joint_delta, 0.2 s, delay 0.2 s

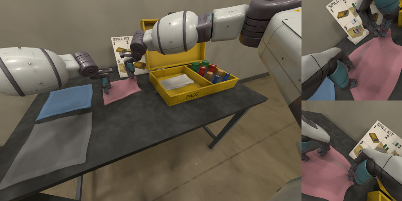R joints -33 142 62 92 77 -48 52, 900 -148 83, 0 0 -100, 98 18 0, 0, tips 22 48 152, 29 67 153, 7 61 154. L joints 133 31 -104 92 62 -57 62, 887 28 27, 2 0 -100, -98 19 -2, 39, tips 21 -28 153, 30 -88 155, 6 -88 155. Torso joints 278. Base. Head -22 42. Camera 256 -31 433, 69 -28 -67, -37 -93 0

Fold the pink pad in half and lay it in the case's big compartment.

R500500500500500500500500t503530487i500484493m500488494 L495500500499494503502501t500501500i500500500m500500499 B500500500 E500500
